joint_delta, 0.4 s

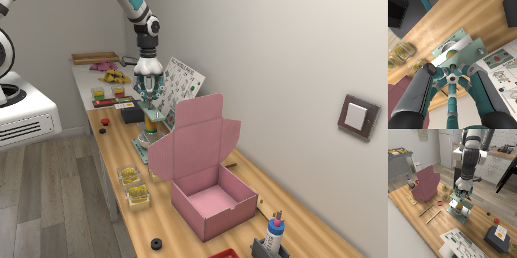R joints -14 32 107 0 42 31, 559 124 239, -1 0 -100, 95 -30 -1, 22, tips 0 -19 145, 17 -6 145, 11 16 145, -11 15 145, -17 -5 146. Torso joints 822. Base. Camera 1 -688 606, 62 63 -46, 72 -69 3

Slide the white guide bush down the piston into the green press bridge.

R499541499500460501484t500512493i485505491m493485491r506485492l514507492 B500500500
